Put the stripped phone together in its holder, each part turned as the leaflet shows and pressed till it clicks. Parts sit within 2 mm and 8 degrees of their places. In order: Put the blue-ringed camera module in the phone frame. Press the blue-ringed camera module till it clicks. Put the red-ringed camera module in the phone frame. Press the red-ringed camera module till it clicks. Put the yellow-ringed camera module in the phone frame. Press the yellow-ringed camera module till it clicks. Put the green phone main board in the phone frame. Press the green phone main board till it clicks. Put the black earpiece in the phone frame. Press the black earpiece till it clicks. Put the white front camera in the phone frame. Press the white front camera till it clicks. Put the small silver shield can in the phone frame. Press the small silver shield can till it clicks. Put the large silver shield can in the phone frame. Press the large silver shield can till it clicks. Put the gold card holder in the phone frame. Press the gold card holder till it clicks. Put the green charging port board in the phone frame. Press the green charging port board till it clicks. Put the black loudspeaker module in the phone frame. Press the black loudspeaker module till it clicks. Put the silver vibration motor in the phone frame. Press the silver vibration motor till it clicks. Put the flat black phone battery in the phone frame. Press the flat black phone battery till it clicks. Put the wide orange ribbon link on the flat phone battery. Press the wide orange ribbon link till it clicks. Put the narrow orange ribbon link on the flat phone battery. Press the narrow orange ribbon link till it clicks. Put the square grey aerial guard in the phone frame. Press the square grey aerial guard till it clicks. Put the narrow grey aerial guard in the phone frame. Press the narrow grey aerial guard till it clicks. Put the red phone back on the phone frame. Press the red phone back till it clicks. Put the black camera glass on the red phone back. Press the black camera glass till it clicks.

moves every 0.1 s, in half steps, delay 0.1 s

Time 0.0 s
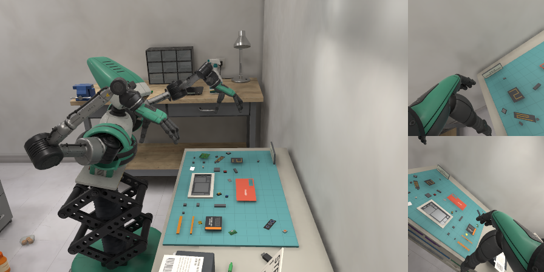C524 R458607501500600500600500499096t515488623i521606624m504606625r487607622l472604602e366607487 L526625615500600500400500500096t515512623i521394624m504394625r487393622l472396602e462615680

hold
B500497499
B501488497
B502475495
B503464492
B503455490
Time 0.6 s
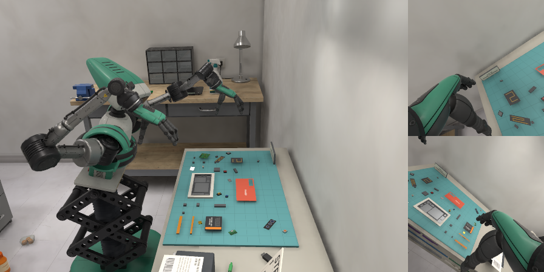C524 R457607491500600499600499498096t515488623i521606624m504606625r487607622l472604602e365607477 L527625604500600500400500501096t515512623i521394624m504394625r487393622l472396602e464615669

B503449489
B503446488
R498498500 L498498500 B503445487
B503447488
B503453490
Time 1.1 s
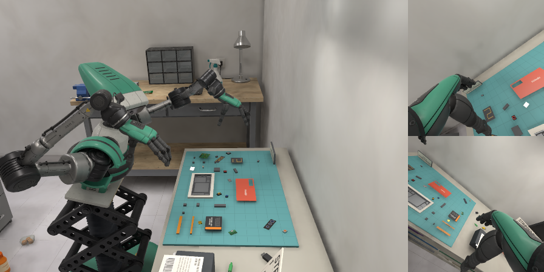C524 R453607457500600500600500493096t515488623i521606624m504606625r487607622l472604602e361607449 L529625567500600500400500506096t515512623i521394624m504394625r487393622l472396602e468615636

B503461491
B502471493
B501483496
hold
hold
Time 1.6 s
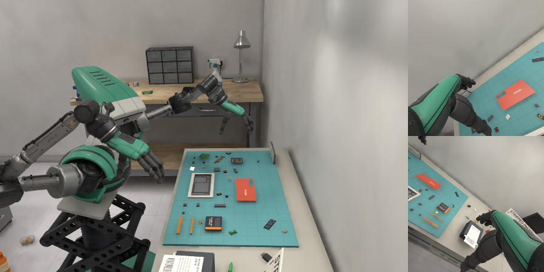C524 R451607442500600500600500491096t515488623i521606624m504606625r487607622l472604602e359607436 L529625550500600501400500508096t515512623i521394624m504394625r487393622l472396602e470615621

hold
hold
hold
hold
hold
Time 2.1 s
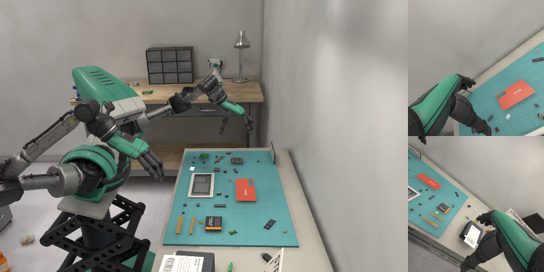C524 R451607442500600500600500491096t515488623i521606624m504606625r487607622l472604602e359607436 L529625551500600500400500508096t515512623i521394624m504394625r487393622l472396602e470615621

hold
hold
hold
hold
Li499500500m500513500r500505501
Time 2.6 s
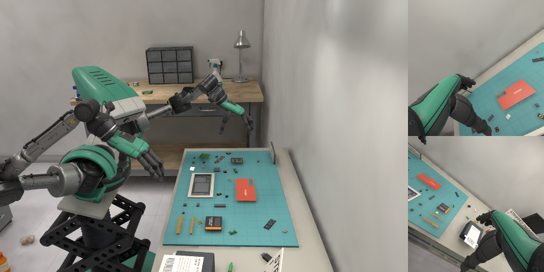C524 R451607443500600500600500491096t515488623i521606624m504606625r487607622l472604602e359607436 L529625551500600500400500508096t515512623i521394624m504394625r487393622l472396602e470615621

Li497500500m500539491r500528499l501515506
Li495500500m501556468r501560477l505546502
Li495500500m502545454r502557452l507562477
Lm502521461r505531448l506545454
Lr502507473l504516459
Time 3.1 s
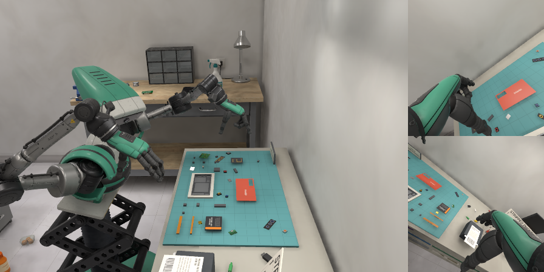C524 R451607443500600500600500491096t515488623i521606624m504606625r487607622l472604602e359607436 L529625551500600500400500508072t515512623i515395624m506456581r490460577l478461581e470615621

Ll501501482
Lr500500498
Lr500499496l500500497
Ri499500500m500496500
Ri497500500m500476497r500484501l500495502
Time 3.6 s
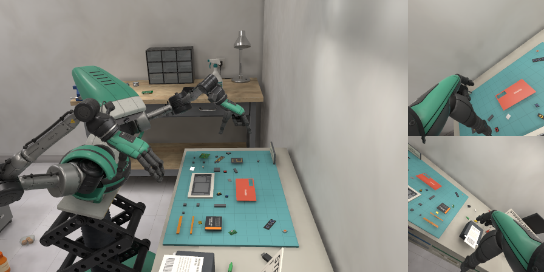C524 R451607443500600500600500491096t515488623i521606624m504605625r487607622l472604602e359607436 L529625551500600500400500508072t515512623i515395624m506457575r490460567l479461560e470615621

Ri496500500m501450480r500456492l502471507
Ri495500500m502446456r502439465l506443491
Rm502468457r503454448l507443463
Rm501489475l504469455
Rr501497482l500493469
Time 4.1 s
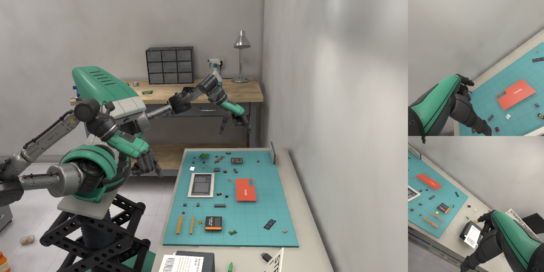C524 R451607443500600500600500491072t515488623i515605624m506545579r490540574l479538573e359607436 L529625551500600500400500508072t515512623i515395624m506457575r490459566l479461560e470615621

Rm500499495r500500496l500500490
Rr500501496l501501495
R500500500r500501496
R504506499r500500498l501500498
R512518497504498501500r500500499e511516487
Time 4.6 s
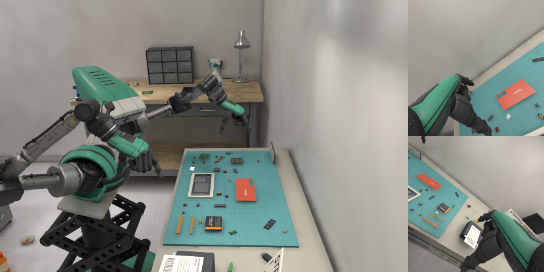C524 R452607443500600500600500491072t515488623i515605624m506544574r490540567l479539559e359607436 L529625551500600500400500508072t515512623i515395624m506457575r490459566l479461560e470615621

R521534495506498501500e521530475
R534552498508496500500e531542466
R547564507511492502500l500501500e544550461
R558574521509490504500e560558459
R569578539507486503500e573558462
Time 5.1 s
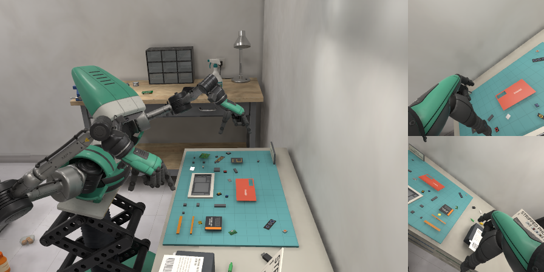C524 R462622444498600508600502497072t515488623i515605624m506544574r490540566l479539559e369619427 L528625551500600500400500508072t515512623i515395624m506457575r490459566l479461560e470615621

R574578561504482501500e582562466
R575572581500480500500e594554474
R568564597498476499500e601542482
R560556607495474497500e599536493
R549546610493476496500e595526500
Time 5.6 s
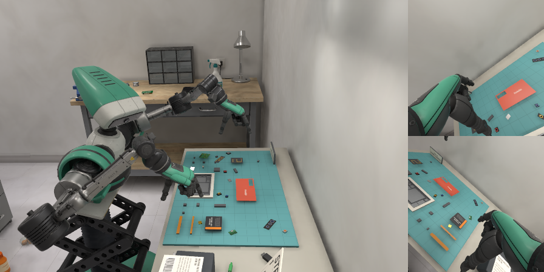C524 R481641467496600507598502518072t515488623i515605624m506544574r490540566l479539559e395633421 L529625551500600500400500508072t515512623i515395624m506457575r490459566l479461560e470615621

R537536604493478496500e584516507
R526526591492480494500e568506511
R515520572492484494500e552504510
R508510550495488495500e537504510
R502504526e517502504
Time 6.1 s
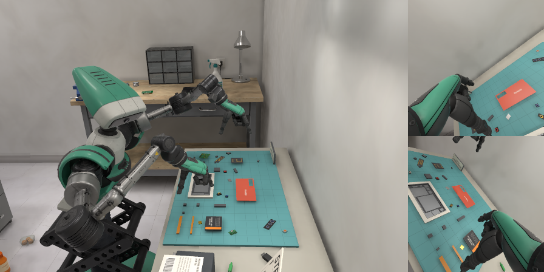C524 R488649489499600500594501534072t515488623i515605624m506544574r490540566l479539559e413635424 L529625551500600500400500508072t515512623i515395624m506457575r490459566l479461560e470615621

R500502508500498498500e502496501
Re498496500
hold
hold
R500498500
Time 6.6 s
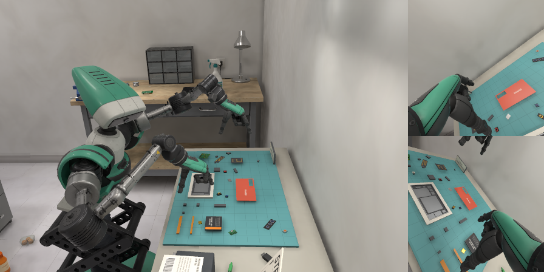C524 R489649490500600500594500535072t515488623i515605624m506544574r490540566l479539559e413635424 L529625551500600500400500508072t515512623i515395624m506457575r491459566l479461560e470615621

hold
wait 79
L498512499500504500500t500498501i500508502
L497528495500510500500t500493502i500513502
L495542487500524500500t500488501i500516497
L493548479500536500500t500487500i500512493
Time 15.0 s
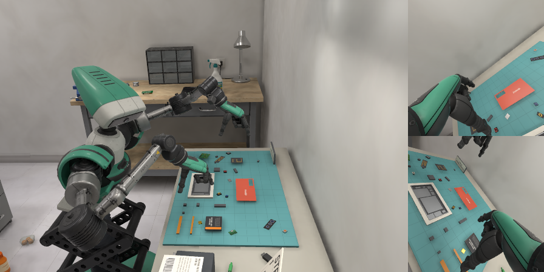C524 R489649490500600500594500535072t515488623i515605624m506544574r490540566l479539559e413635424 L528629550500600500401500513062t515508624i515406626m506457575r491459566l479461560e470618623

L490548476500542500500t500491500i500510486
L489544472500544500500i501511486
L489542472498544500500t500498496i501510490
L490540474498544500500t500494492i501510496
L490538474500546500500t500488483i501510499
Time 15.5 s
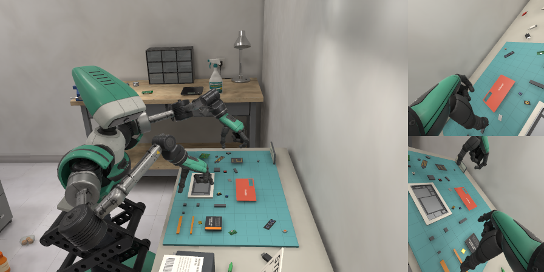C524 R489649490500600500594500535072t515488623i515605624m506544574r490540566l479539559e413635424 L526642543500600500414499551039t515495623i516425608m506457575r490459566l479461560e471628626

L490536474500546500500t501489485i501505500e502524500
L489536472498544500500t501491490i501505500e503522497
L490536474498544500500t501491497
L490536474500546500500t501488499
L489532472500546500500t500496499i500504498m500500499r500500499l500500499
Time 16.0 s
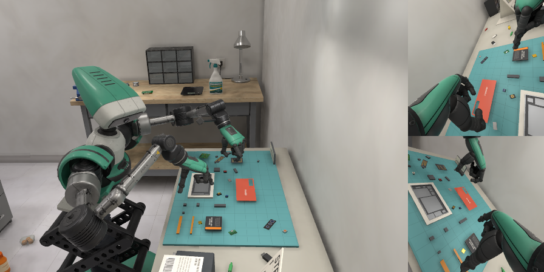C524 R489649490500600500594500535072t515488623i515605624m506544574r490540566l479539559e414635424 L523652536500600500443500582017t516478607i518435608m506457575r491459566l479461560e472635624

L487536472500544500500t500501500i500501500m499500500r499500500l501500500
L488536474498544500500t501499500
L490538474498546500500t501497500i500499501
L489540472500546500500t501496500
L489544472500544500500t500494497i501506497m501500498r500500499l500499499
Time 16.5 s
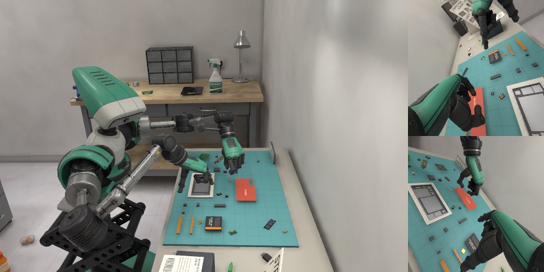C524 R489649490500600500594500535072t515488623i515605624m506544574r490540566l479539559e414635424 L520662528499600500483500599011t518472606i518436608m506457574r490460566l479461560e474642616

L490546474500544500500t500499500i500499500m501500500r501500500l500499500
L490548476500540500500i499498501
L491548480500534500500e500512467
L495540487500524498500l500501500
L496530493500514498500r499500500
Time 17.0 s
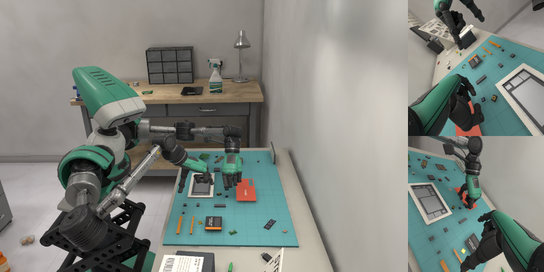C524 R489649490500600500594500535072t515488623i515605624m506544574r490540566l479539559e414635424 L517675521499600500520500598010t518471606i517435608m507457574r491460566l479460560e474646606

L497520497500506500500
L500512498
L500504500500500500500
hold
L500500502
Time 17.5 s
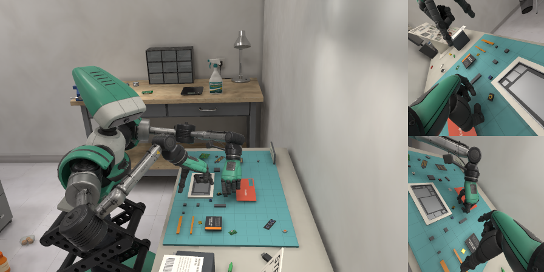C524 R489649490500600500594500535072t515488623i515605624m506544574r490540566l479539559e414635424 L517679521500600500524500597010t518471606i517435608m507457574r490460566l479461560e474648605

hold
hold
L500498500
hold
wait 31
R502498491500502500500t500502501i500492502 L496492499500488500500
